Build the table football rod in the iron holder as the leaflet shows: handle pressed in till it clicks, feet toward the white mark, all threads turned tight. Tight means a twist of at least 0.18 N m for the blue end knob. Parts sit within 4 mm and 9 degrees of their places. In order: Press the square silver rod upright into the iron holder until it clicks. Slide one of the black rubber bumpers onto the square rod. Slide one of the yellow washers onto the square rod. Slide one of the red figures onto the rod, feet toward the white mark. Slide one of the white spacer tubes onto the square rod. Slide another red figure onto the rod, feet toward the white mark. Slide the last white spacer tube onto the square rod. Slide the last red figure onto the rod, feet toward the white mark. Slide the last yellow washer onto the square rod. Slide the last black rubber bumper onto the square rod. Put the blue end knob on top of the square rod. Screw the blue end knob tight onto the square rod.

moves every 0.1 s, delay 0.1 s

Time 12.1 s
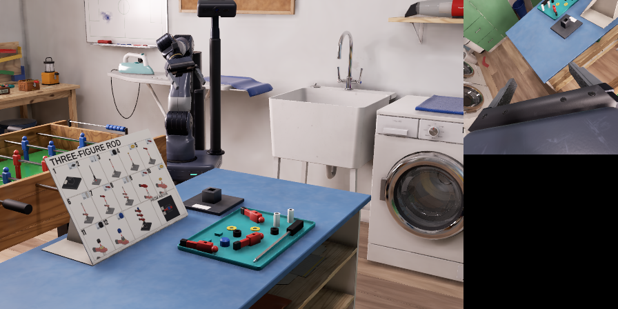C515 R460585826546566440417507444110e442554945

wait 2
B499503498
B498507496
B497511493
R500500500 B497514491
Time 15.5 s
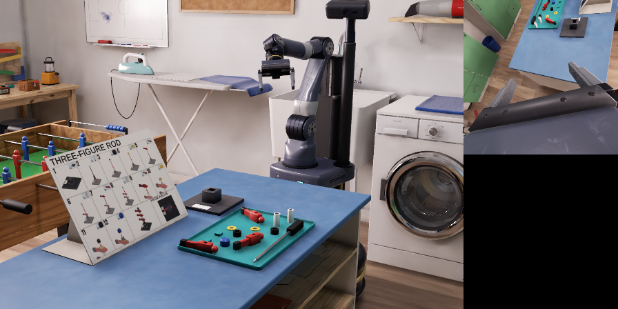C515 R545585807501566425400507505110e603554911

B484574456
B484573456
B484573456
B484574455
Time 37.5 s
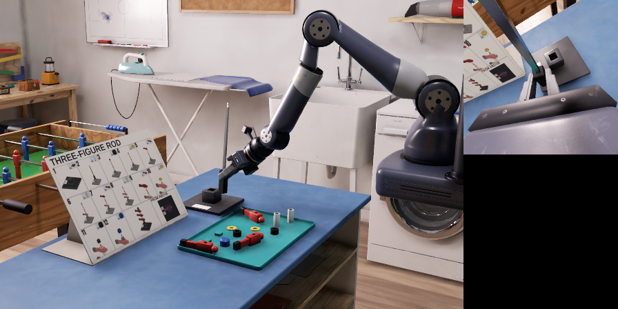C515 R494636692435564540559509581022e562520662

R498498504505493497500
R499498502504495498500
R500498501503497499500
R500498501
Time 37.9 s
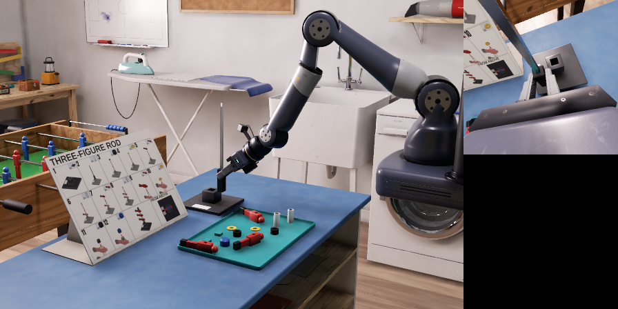C515 R492636694433564539550500586022e562520664

hold
hold
hold
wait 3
R498499507
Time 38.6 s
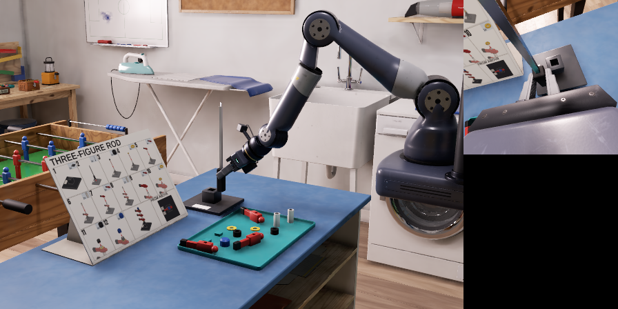C515 R492636694434564539550499587022e562520664

R494500516
R490502522
R489502524
R489501525500501500500
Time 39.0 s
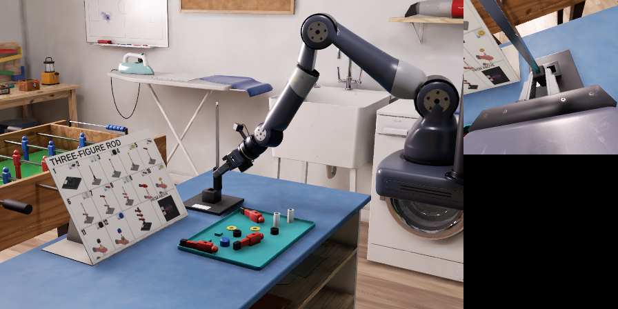C515 R488637701434564539550500587022e562522668

R489502523
R493505516
R498507508
R500507503
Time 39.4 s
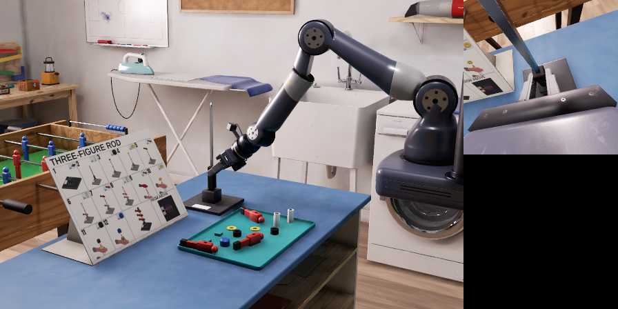C515 R484639709434564539551500586022e561526673

R501505501
hold
R501500500
hold
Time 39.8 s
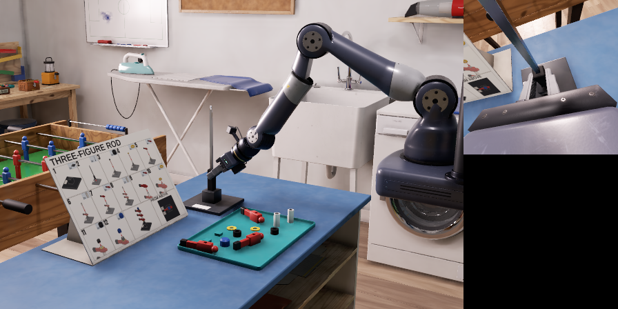C515 R484641710434564539551500586022e560529674

hold
R502504500
R502510500
R501514500
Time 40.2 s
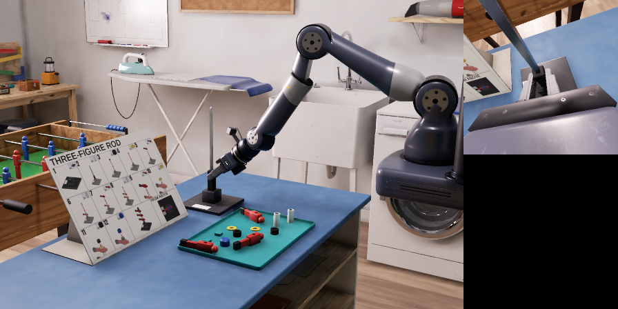C515 R484643710434564539551500586022e560529674

R501513500
R502512500
R501509500
R501508500
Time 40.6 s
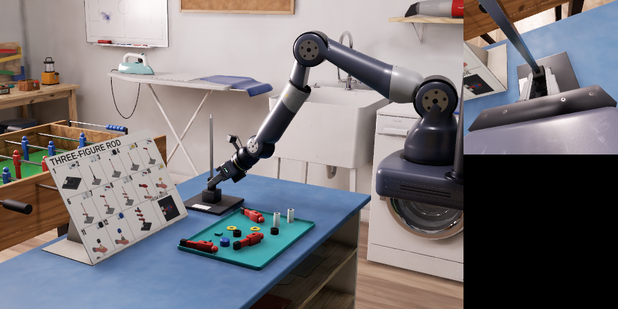C515 R484649710434564539551500586022e558535674

R501505501
R502507500
R502508500
hold
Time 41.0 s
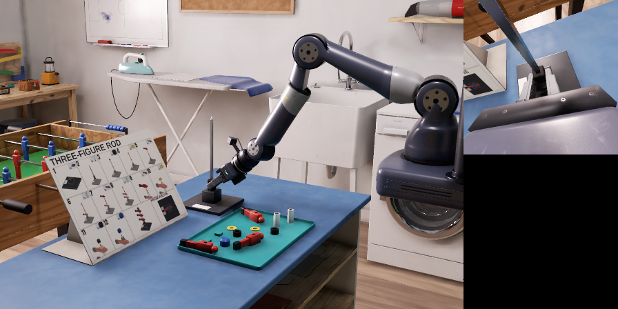C515 R484650710433563540551500586022e557536675

R501508501
hold
hold
R502504501
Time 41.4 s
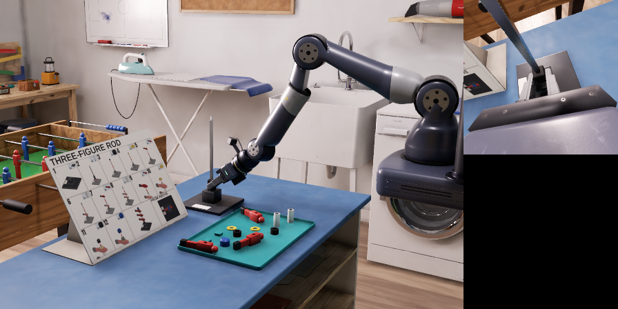C515 R484650710433563540551500586022e557537675

R502501501
R502498500
R502496500
hold
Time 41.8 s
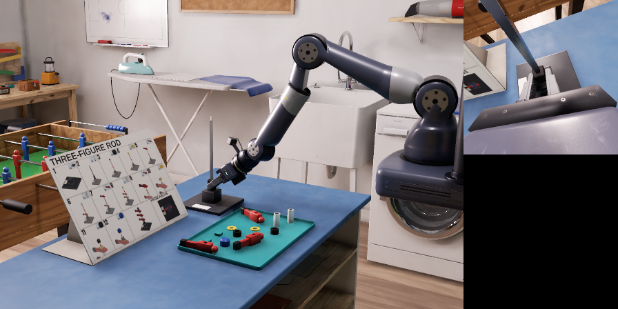C515 R484650710433563539551500586022e557536675

hold
R502498500500500500500
hold
hold
hold
R501499500
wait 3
R501499500500500500513
hold
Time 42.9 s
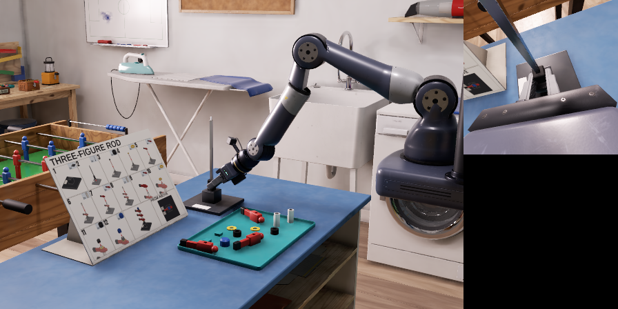C515 R484650710434564539551500586022e557536675

hold
hold
hold
hold
R508495497
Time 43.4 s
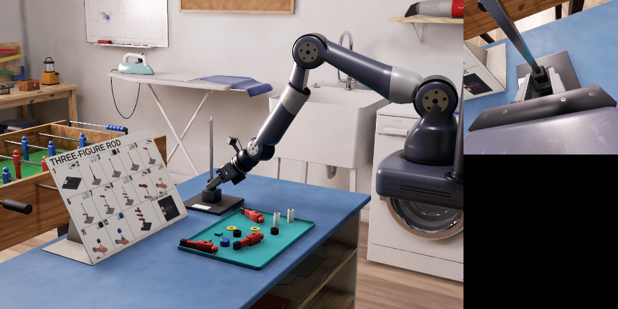C515 R484650710434564539551500586035e557536674

R516490492
R522486488500500499500
R526486485
R528487479
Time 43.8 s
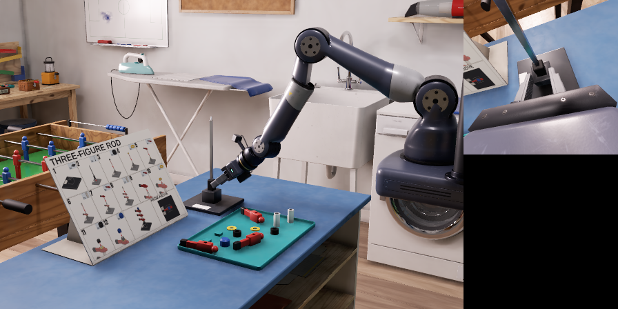C515 R489646706434564539551499586035e559531673

R526490473499499500500
R521494464498498499500
R515500456498497498500
R509506451499497497500
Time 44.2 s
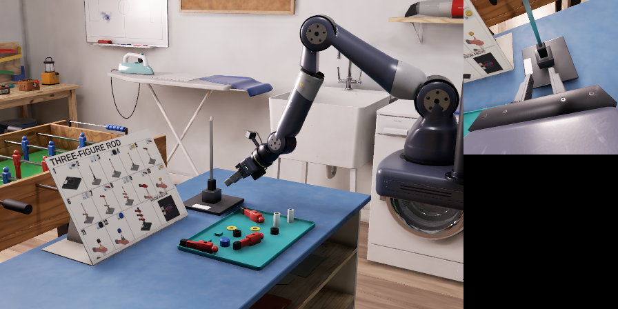C515 R500642694434565537549500587035e561522667

R505508448499496497500
R503509447499495498500
R503509447499495498500
R503509449499495498500
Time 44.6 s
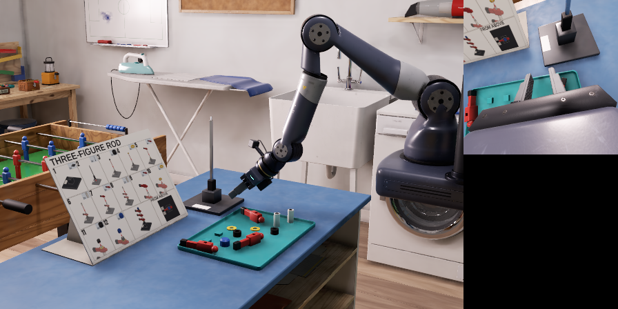C515 R502645672435568532544500590035e559523652

R503508454499496498500
R503506462499496499500
R502505467499496500500
R502503476
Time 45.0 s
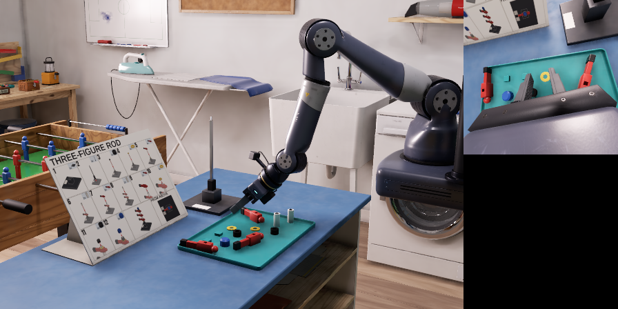C515 R503649652435570528538499592035e558525638

R501502483499499500500
R501501490500499500500
R501501494500499500500
R501500497
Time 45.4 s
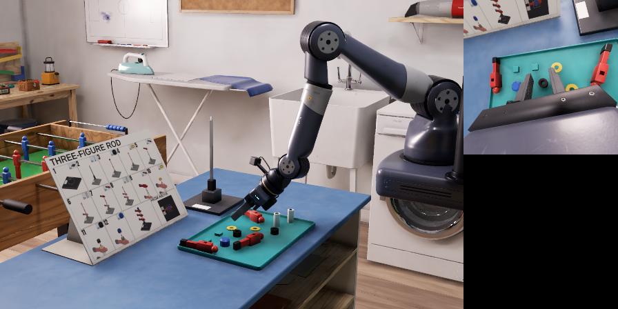C515 R503651644434571526536500593035e558526632

hold
hold
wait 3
R501506500
R501513500
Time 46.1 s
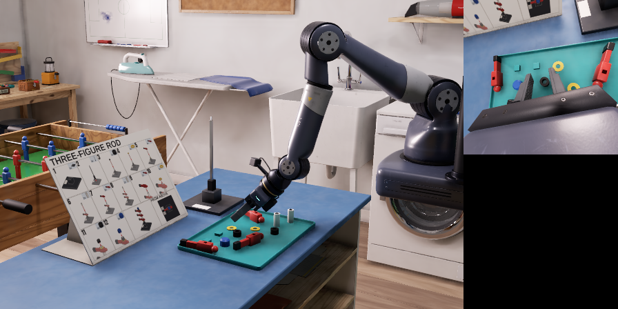C515 R504651643434571525536500593035e558526631

R500517500
R500518500
R500516500
R501512501
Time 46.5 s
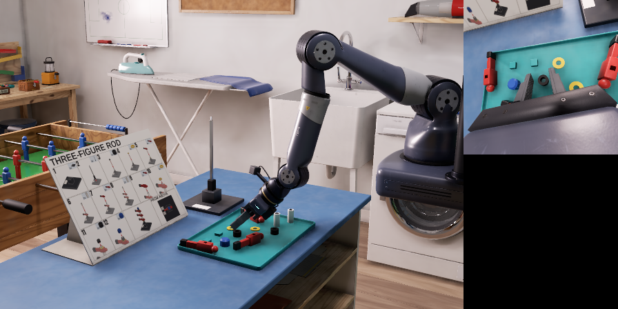C515 R503658643434571525536500593035e556533631

R501508501
R501505500
R501502500
hold
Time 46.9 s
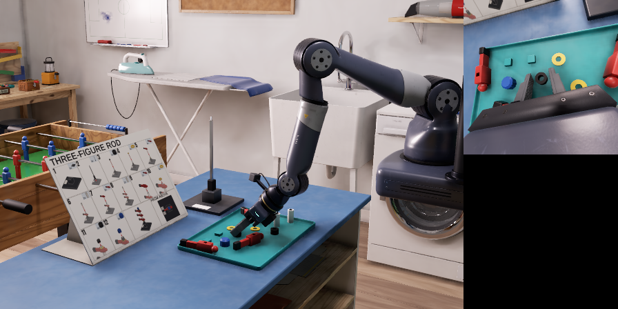C515 R503662643434571525536500593035e554537630

hold
R501499500500500500497
R501499500500500500496
hold
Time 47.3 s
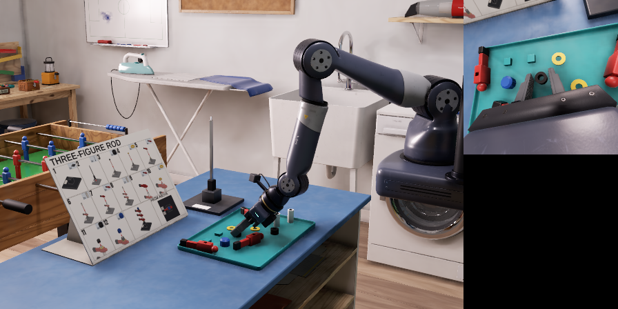C515 R503662643434571525536500593031e554537630

R501499501500500500497
hold
R501499500500500500497
hold
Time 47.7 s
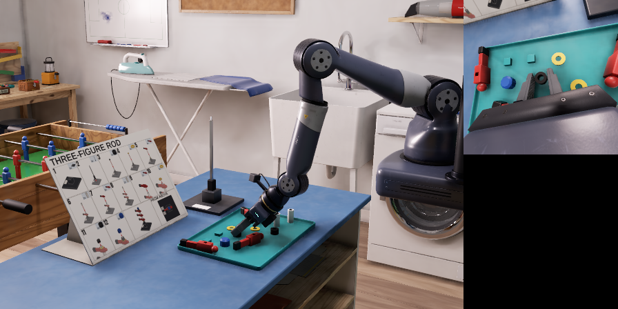C515 R503662643434571525536500593025e554537630

R500499500500500500497
hold
R501499501
hold
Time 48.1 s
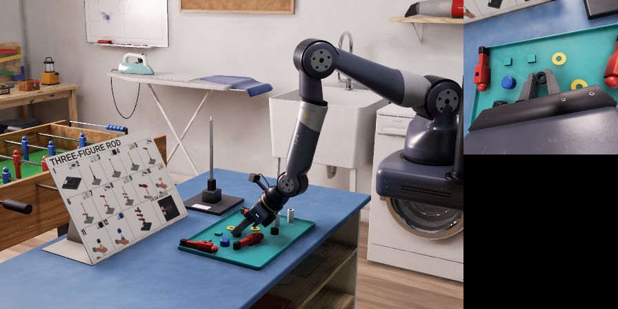C515 R503662643434571525536500593023e554537630

hold
hold
R501492500
R501482501
R500472504501501500500
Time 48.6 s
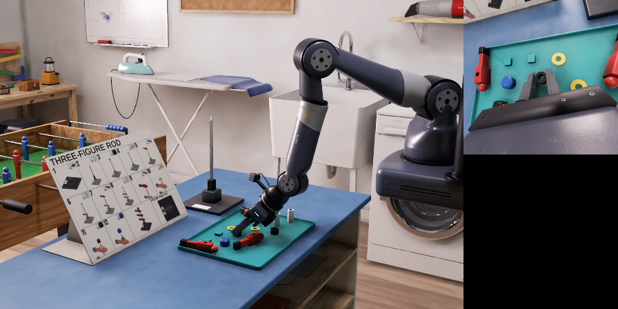C515 R503661643434571525536500593023e554536630

R499465508501502500500
R497462515502504500500
R495460523504506500500
R494462530505507499500
